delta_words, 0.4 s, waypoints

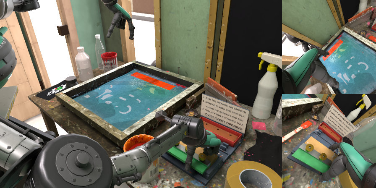R 148 547 509, -2 100 0, 71 2 71, 96, tips 15 -12 123, 23 104 125, 7 107 125, -10 40 66, -22 39 59. L -108 269 966, -23 96 -15, -79 -28 -55, 96, tips 16 12 123, 24 -105 125, 6 -106 126, -10 -40 66, -21 -39 60. Base. Camera 597, -3 51 86, 100 7 0

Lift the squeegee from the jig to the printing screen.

R down 1 close 12t500510502i500491501m500490500r500500500l501500500 L right 0t500500500i500499500m500500500r500500499l500500500 B500500500
